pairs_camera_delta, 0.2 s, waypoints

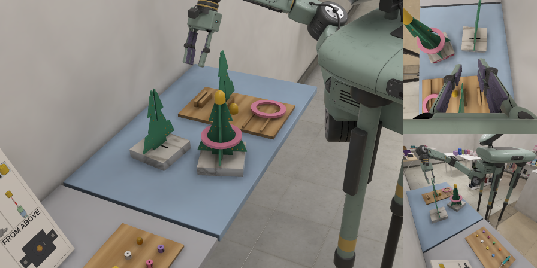R -17 -224 1518, -22 96 14, -85 -26 46, 34. Base. Camera 911, -6 -82 -57

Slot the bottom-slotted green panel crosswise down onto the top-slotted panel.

position x=+59 y=-62 z=+45 rotation rx=+0.2 ry=-0.1 rz=-0.6 | base forward=+0 left=+0 turn_left=+0.0
